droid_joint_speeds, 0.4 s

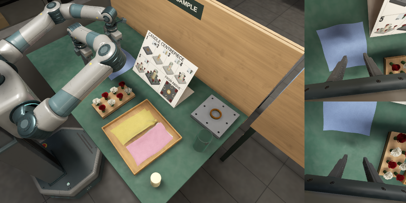R joints 114 9 -101 109 -69 77 -86, 472 54 153, 0 0 -100, 0 -100 0, 55. L joints 98 17 -88 77 -83 96 -119, 679 55 151, 0 -1 -100, 0 -100 1, 56. Torso joints 593. Base. Camera 184 -834 1078, 37 40 -84, 74 -67 1

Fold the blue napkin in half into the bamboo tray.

[0.00, 0.00, 0.00, 0.00, 0.00, 0.00, 0.00, 0.57, 0.00, 0.00, 0.00, 0.00, 0.00, 0.00, 0.00, 0.56, 0.000, 0.014, 0.079, 0.004]
